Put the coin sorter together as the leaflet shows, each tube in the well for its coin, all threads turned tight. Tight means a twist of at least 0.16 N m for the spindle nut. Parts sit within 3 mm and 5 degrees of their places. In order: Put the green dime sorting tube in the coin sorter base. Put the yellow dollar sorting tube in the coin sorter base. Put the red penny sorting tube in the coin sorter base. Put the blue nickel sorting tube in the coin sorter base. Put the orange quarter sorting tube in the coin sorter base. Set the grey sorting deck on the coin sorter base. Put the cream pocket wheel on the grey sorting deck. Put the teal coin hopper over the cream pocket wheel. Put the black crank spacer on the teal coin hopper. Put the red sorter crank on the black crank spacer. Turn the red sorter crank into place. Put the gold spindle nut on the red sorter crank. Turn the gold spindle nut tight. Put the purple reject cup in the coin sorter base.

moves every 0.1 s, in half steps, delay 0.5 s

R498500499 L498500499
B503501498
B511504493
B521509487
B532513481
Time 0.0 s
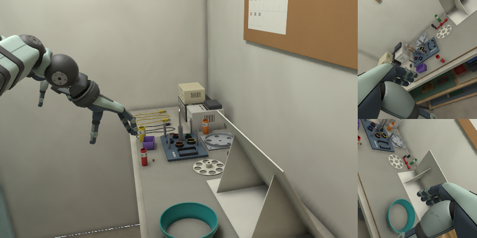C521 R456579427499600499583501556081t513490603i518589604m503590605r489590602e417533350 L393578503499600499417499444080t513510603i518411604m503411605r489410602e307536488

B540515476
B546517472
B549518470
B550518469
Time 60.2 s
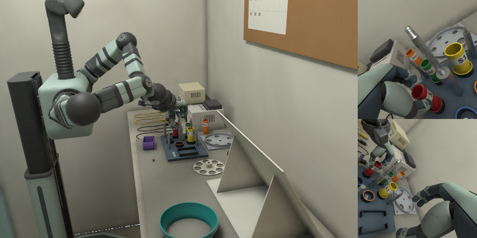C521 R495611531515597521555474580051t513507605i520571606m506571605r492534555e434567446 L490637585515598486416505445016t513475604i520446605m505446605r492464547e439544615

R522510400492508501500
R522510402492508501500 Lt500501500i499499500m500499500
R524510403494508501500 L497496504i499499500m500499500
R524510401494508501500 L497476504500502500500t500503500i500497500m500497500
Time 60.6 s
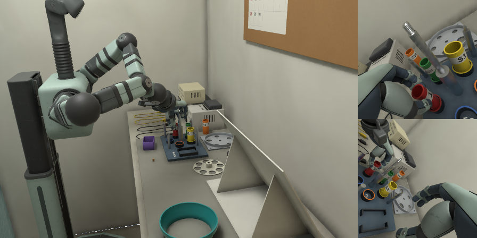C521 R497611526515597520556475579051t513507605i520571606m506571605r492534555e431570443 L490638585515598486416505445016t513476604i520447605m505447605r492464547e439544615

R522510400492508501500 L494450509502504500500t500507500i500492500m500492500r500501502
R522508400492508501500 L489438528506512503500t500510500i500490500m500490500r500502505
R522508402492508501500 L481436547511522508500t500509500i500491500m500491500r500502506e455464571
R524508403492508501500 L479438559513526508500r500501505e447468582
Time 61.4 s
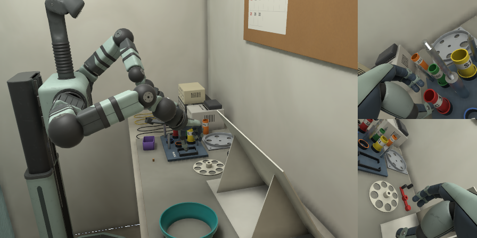C521 R508615482515598509565483574051t513507605i520571606m506571605r492534555e423579438 L488627589512599488413505451037t512485604i520436605m505436605r492466550e431537625

R502512399492510501500 L485484538507518505500
R492514399492510501500 L492496521
R484514398492508501500
R476514398492508501500
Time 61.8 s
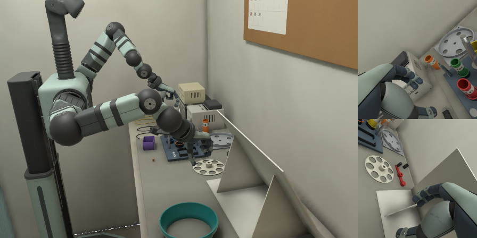C521 R513618457515599502570488570051t513507605i520571606m506571605r492534555e425576439 L483612603503600497404502474044t512489604i520433605m505432605r492466555e418532641

R469514403492510501500e517496509
R460514407492510501500e521502510
R453516410494508501500e523500510
R451516410494508501500e522500512
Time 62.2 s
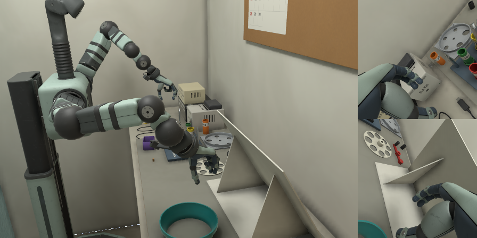C521 R512621435514599496575492566051t513507605i520571606m506571605r492534555e428573441 L481610608501600500402500482044t512489604i520433605m505432605r492466555e413532646

R452514408492508501500
R449514410492510501500
R450514414492508501500
R457522431494506501500
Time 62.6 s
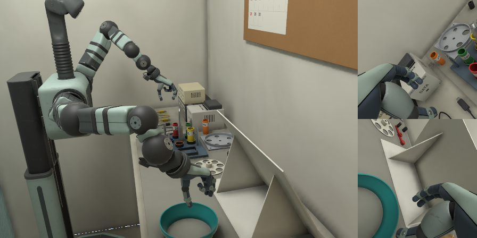C521 R506623416514599491579495562051t513507605i520571606m506571605r492534555e432573443 L481610608501600500402501481044t512489604i520433605m505432605r492466555e413532646

R470528454
R486520477498502500500
hold
hold
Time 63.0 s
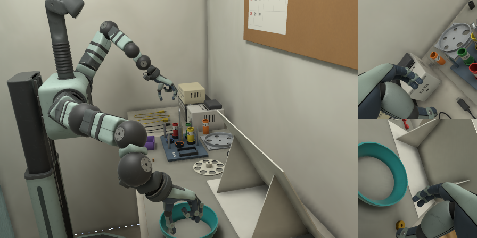C521 R494627394512598484583499556051t513507605i520571606m506571605r492534555e435577444 L482610608501600500402500481044t512489604i520433605m505432605r492466555e413532646

R498498502
R498500502t500501500m500498500
R497510504t500504500i500496500m500495500
R497522506
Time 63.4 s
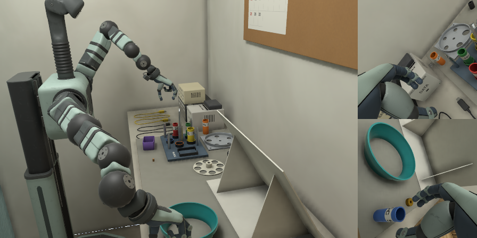C521 R490631387511598483584500555051t513507605i520571606m506571605r492534555e433581442 L482610608501600500402501481044t512489604i520433605m505432605r492466555e413532646

R497528506t500504500i500496500m500495500
R497528504t500504500i500496500
R498528502i500498500
R498524502t500509499i499495499m500496499r500500499
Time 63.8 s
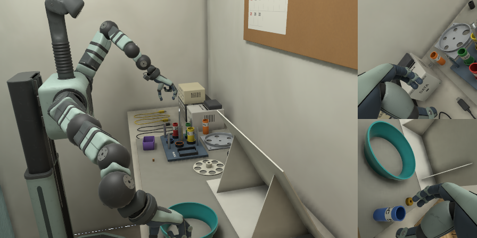C521 R490632387511598483584500555050t513508605i520571606m506570605r492534555e433581442 L482610608501600500402500481044t512489604i520433605m505432605r492466556e413532646

R496514501t500501500i500499500m499500500r500500501
R498504502m500501500r500500501
Ri500501500
Rt500499500
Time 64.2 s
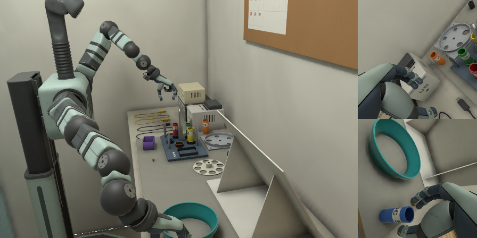C521 R490638388511598483584500555040t513512605i520565606m506565605r492534555e431583441 L482610608501600500402500481044t512489604i520433605m505432605r492466556e413532646

Rt500502500i500497500m500499500
Rt500506500i500494500m500495500
Rt500509500i500491500m500492500
Rt500511500i500492500m500490500
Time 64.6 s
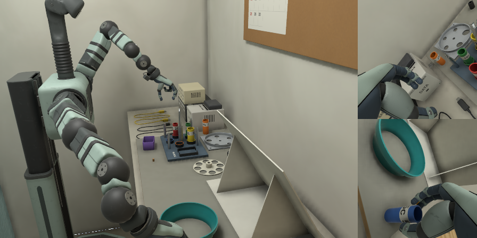C521 R490641388511598483584500555036t513515605i520564606m505564605r492534556e431584441 L482610608501600500402500481044t512489604i520433605m505432605r492466555e413532646

Rt500505500i500494500m500495500
Rt500499499i500499499m500495500
Rt501505499i499497499m500499500
Rt501512497i499494499m500497499r500500498
Rt502519495i499491498m500495497
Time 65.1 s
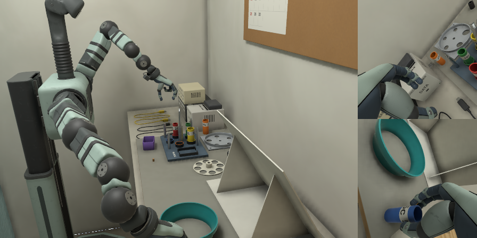C521 R490641388511598483584500555024t513521605i520557606m505558605r492534556e431584441 L482610608501600500402500481044t512489604i520433605m505432605r492466555e413532646

Rt502519494i499490497m499493497r500500497
R498494502i498489497
R498470502r500500498
R498442502r500500498
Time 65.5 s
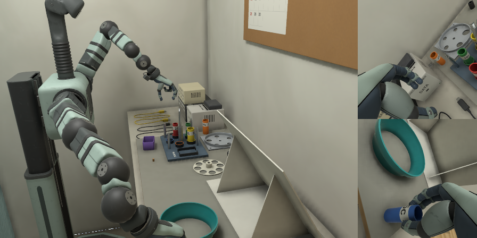C521 R490641388511598483584500555020t512522605i520556605m505554605r492534556e431584441 L482610608501600500402500481044t512489604i520433605m505432605r492466555e413532646

R499426508m500493497r500500498
R500424520500498500500
R512440547500490500500r500500498e523464518
R521460575500484500500
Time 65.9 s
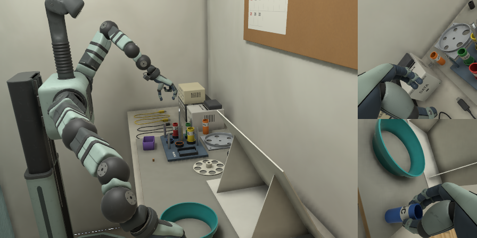C521 R490640388511598483584500555018t512524604i520556606m505554605r492534553e431583441 L482610608501600500402500481044t512489604i520433605m505432605r492466555e413532646

R528482594502482500500e487462504
R526492604502480502500t502517495r500501498e453478479
R526492606500478502500e440498471
R528490605500478500500
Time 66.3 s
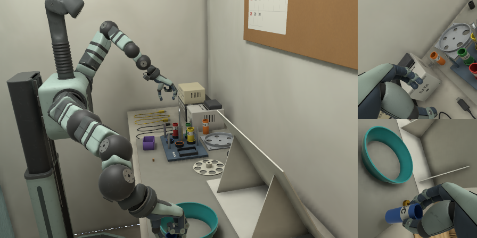C521 R492623393512598483582500557018t512524604i520556606m505554605r492534550e436575444 L481610608501600500402501481044t512489604i520433605m505432605r492466555e413532646

R530494605500478500500
R532494605500478500500r499501499
R530494605500478500500
R526494604500478500500
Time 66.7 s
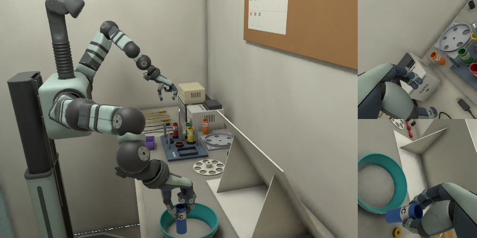C521 R497621411514598485574500568018t512524604i520556606m505554605r492535548e428571441 L482610608500600500402500481044t512489604i520433605m505432605r492466556e413532646

R520494605502478498500
R515494606502478498500
R508496605502478500500
R501494606500478500500
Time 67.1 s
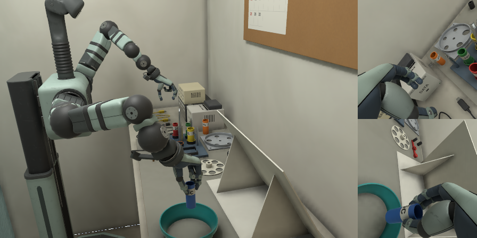C521 R505619433516598487562501579018t512524604i520556606m505553605r491536547e425573440 L482610608500600500402500481044t512489604i520433605m505432605r492466556e413532646

R495494607500478498500
R489496608500478498500
R481496606502478500500
R477496606502478500500
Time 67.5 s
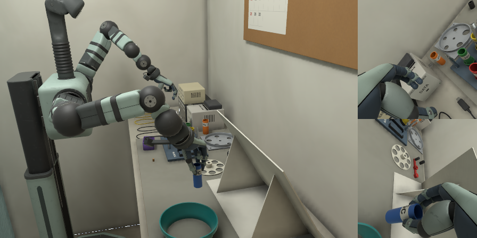C521 R509618456518598490548500588018t512524604i520556606m505553605r491536547e427571441 L482610608501600500402500481044t512489604i520433605m505432605r492466556e413532646

R473496605502478500500
R469496604500480498500
R469496602500480498500
R469496602502478500500e530484524
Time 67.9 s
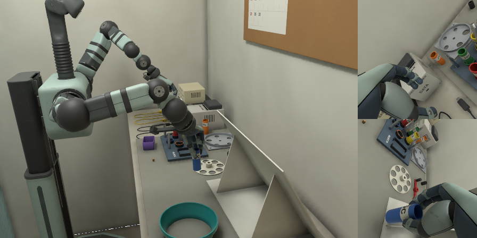C521 R508617480520598492533501594018t512524604i520556606m505553605r491536547e430569443 L481610608501600500402500481044t512489604i520433605m505432605r492466555e413532646

R469498604502478500500
R469498604500478500500
R469496604500478500500
R469496602500480500500t501517495i499488496m500494498
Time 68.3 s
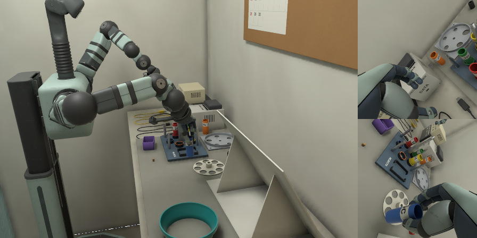C521 R502617502521598496518501598018t512524604i520556606m505553605r491536547e433565446 L482610608501600500402500481044t512489604i520433605m505432605r492466556e413532646

R469496602502480498500
R471496603502480500500
R471496603500478500500e545482565
R469498602500478500500
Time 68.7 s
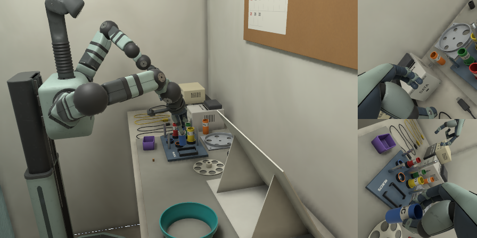C521 R496616525521598499501501600018t512524604i520556606m505553605r491536547e441559454 L482610608501600500402500481044t512489604i520433605m505432605r492466556e413532646

R470502598502480500500
R474508591502482498500
R480528566500486498500
R487544536500492500500t504518495i498490497
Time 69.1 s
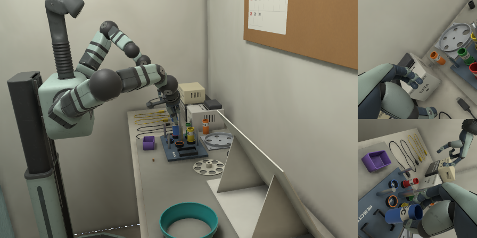C521 R490615548520598503486500599018t510524604i520555606m505554605r491536547e451554467 L481610608501600500402501481044t512489604i520433605m505432605r492466555e413532646

R496548513
R497546504
R498546500
R498542500
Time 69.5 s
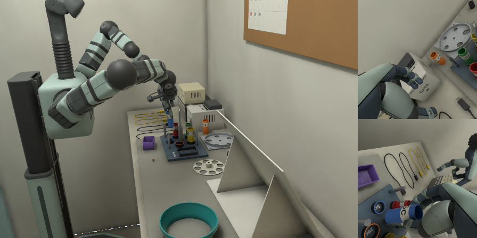C521 R484616568520598506471500596018t510524604i521554605m505554605r491536547e458552481 L481610609501600500402501481044t512489604i520433605m505432605r492466556e413532646

R498526500
hold
hold
hold
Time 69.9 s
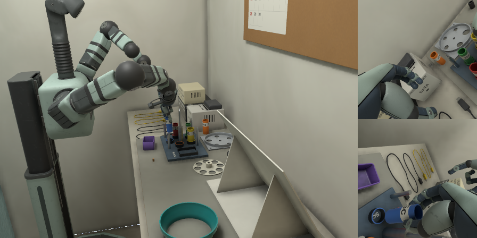C521 R483627571519598506469500595018t511524605i520555606m505554605r491536547e461556484 L482610608501600500402500481044t512489604i520433605m505432605r492466556e413532646

hold
hold
R500500498
hold
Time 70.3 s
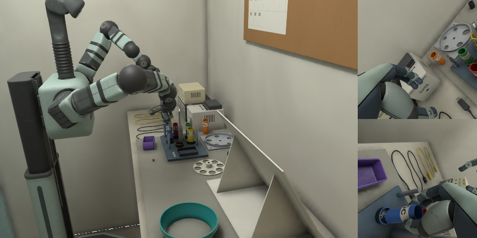C521 R483631571519598506469500595018t511524605i520555606m505554605r491536547e462558484 L481610609501600500402500481044t512489604i520433605m505432605r492466555e413532646

R498500498t504518494i498489496
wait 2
R498506500501500504500
R500512500505500507500e507522495
R500518500503500507500e509524496
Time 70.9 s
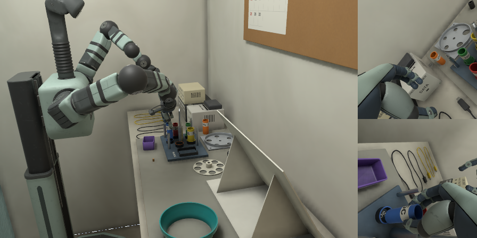C521 R483631571519598506469500595018t511524605i520555606m505554605r491536547e462558484 L481610609501600500402500481044t512489604i520433605m505432605r492466555e413532646

R498522500502500502500
R498522500
R498522500
R498512500
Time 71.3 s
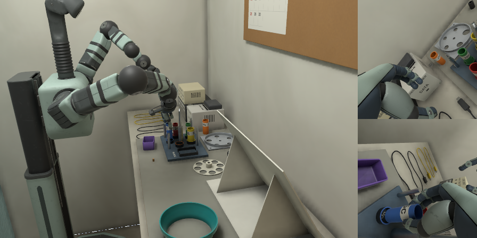C521 R483632571517598508469498595018t512524605i520555605m505554605r491536547e463560484 L481610609501600500402500481044t512489604i520433605m505432605r492466556e413532646

R498504500
hold
hold
hold
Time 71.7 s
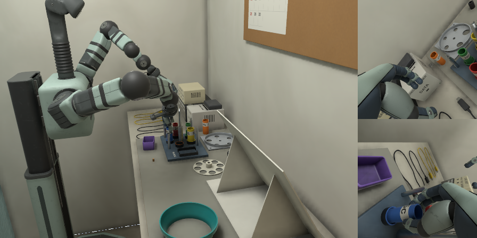C521 R483637571516598509469497595018t512524605i520555605m505554605r491536547e464563484 L481610609501600500402501481044t512489604i520433605m505432605r492466556e413532646

Rt502513496i499491497m500495498 L494496523
Rt501504499i500497499m500498499 L490494547
Rt500499500i500501500m500501500 L486490565
L485490571
Ri500501500m500501500 L486502554
R498496500t500499500i500501500m500501500 L490512535
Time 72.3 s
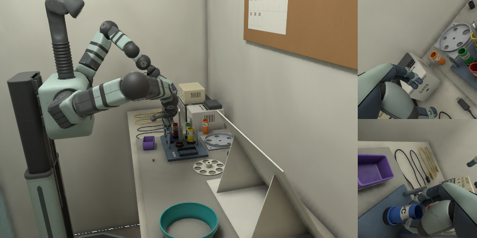C521 R483637571516598509469497595018t512524605i520555605m505554605r491536547e464563484 L481610609501600500402500481044t512489604i520433605m505432605r492466556e412532648

R498472502500502500500t500497500i500503500m500503500 L497510516502500500500
R495442505500504502500t500493500i500506500m500507500r500499502 L499504504
R487418518501514506500t501491500i500509500m500510500r501498505
R480408531503524509500t501490500i500510500m500511501r501498506
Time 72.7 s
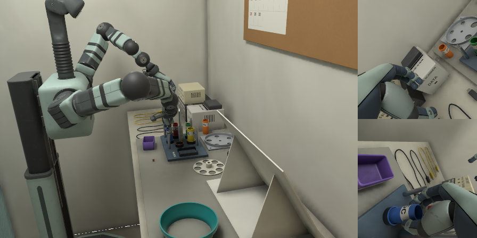C521 R483637571516598508469497595021t512522605i520557605m505555605r491536547e464563484 L479609624501600499402500481044t512489604i520433605m505432605r492466556e404536658

R475406538504530511500t500490500i500511500m500511501
R475406540504532511500i500506500m500507500r500500504e483462515
R479408539504532511500
R483412538504532511500
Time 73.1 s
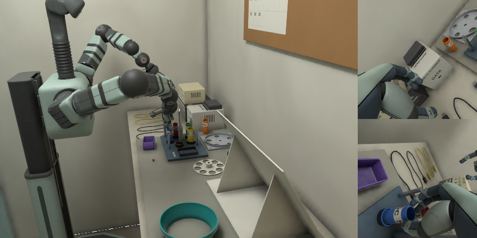C521 R483629572515599508472496596030t512518605i520562605m505560605r491535548e462557484 L478610626500600500402500482044t512489604i520433605m505432605r492466556e404537659

R491426537504532513500m500501500r500500501
R504444535504534513500
R519466532504534513500
R532486528504534511500
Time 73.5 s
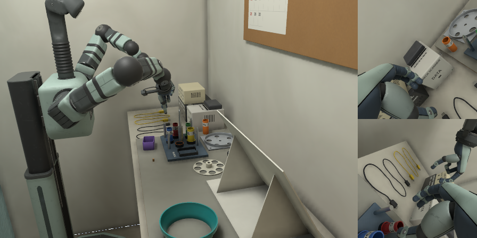C521 R478609580509599508494493600052t512507605i520572606m505572605r492534554e458549487 L478610626500600500402500481044t512489604i520433605m505432605r492466556e404537659

R544508524504534511500
R555526520502534511500
R568544518502532511500
R576558516504532511500e532542534
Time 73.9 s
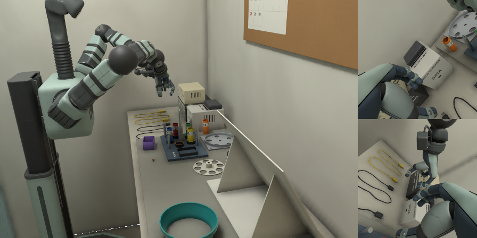C521 R478594588502600509520491598054t512506605i520572606m505573605r492534555e455542494 L478610626500600500402500481044t512489604i520433605m505432605r492466556e404537659

R579566514504532511500e534548535
R577566512504532511500e529546540
R577566512504530509500e525548543
R577566512503530509500e522552549
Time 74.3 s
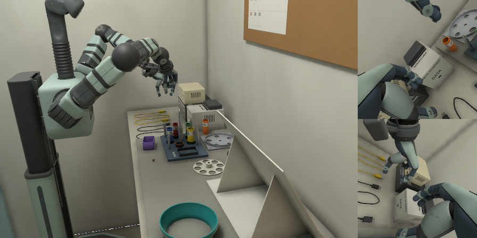C521 R488597594495599511545492589054t512506605i520572606m505573605r492534555e458545502 L478610626500600500402500481044t512489604i520433605m505432605r492466556e404537659

R579566512502532511500
R575564511504530509500
R559562509503524507500
R540554505501516504500
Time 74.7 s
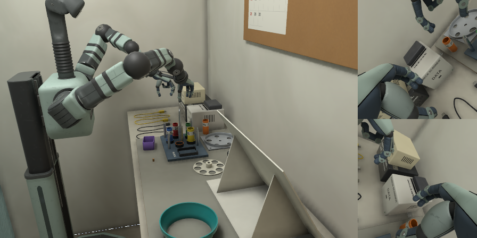C521 R508613598489598516567495574054t512506605i520572606m505573605r492534555e465555510 L478610626500600500402500481044t512489604i520433605m505432605r492466556e404537659

R518532503502508502500
hold
hold
hold
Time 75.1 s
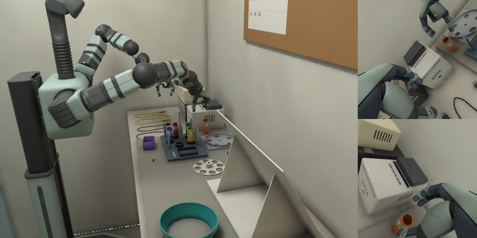C521 R522625600486597520581499559054t512506605i520572606m505573605r492534555e468567522 L478610626500600500402500481044t512489604i520433605m505432605r492466556e404537659

hold
hold
L498500498
hold
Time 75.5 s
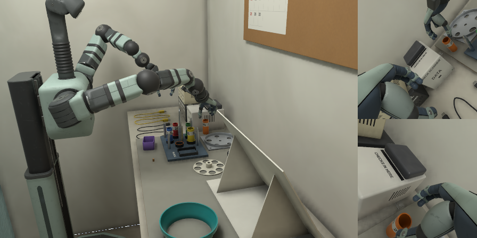C521 R526631601485597522584501555054t512506605i520572606m505573605r492534555e468570524 L478610626500600500402500481044t512489604i520433605m505432605r492466556e404537659

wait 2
R499514496t500502500i500497500m500496500
R499526496t500506500i500494500m500493500
R499532496t500509500i500491500m500490500
R501532496t500510500i500489500m500489500
R500532498t500510500i500489500m500489500
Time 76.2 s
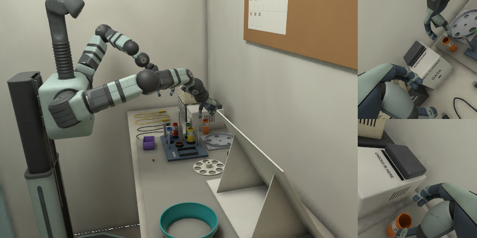C521 R526631601485597522584500555054t512506605i520572606m505573605r492534555e468570524 L478610626500600500402500481044t512489604i520433605m505432605r492466556e404537659

R498528498t500510500i500489500m500492500
R498516500t500509500i500494500m500495500
Rt501501499i500498499m500499499
Rt501507498i499496499m500497499r500500499
